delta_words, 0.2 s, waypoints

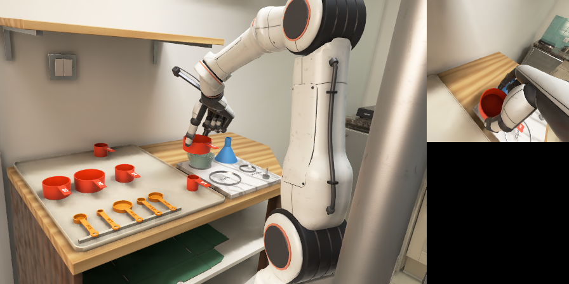R -21 319 1067, -27 95 15, 45 -1 89, 63, tips 21 8 176, 21 121 178, 9 63 91, -15 59 82, -31 59 74. Base. Camera 1328, 3 30 95, 100 -9 0

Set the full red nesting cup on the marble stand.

R right 90 down 20 near 70 cw 2 close 14t500508500i500492500m500500501r501499501l501500500 B501499500
